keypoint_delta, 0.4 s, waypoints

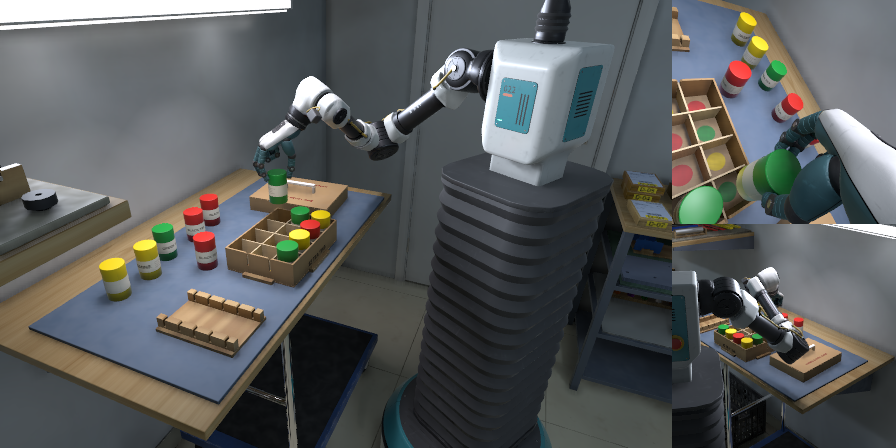R -151 419 1076, 0 100 0, -97 0 -24, 43, tips 15 16 124, 24 73 125, 6 74 126, -10 42 56, -22 42 51. Base. Camera 603, 0 46 89, 100 -1 0

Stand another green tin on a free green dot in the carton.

R507542492484501505512501511t501518497i499491498m500490498r500500500l500500500 B500500500
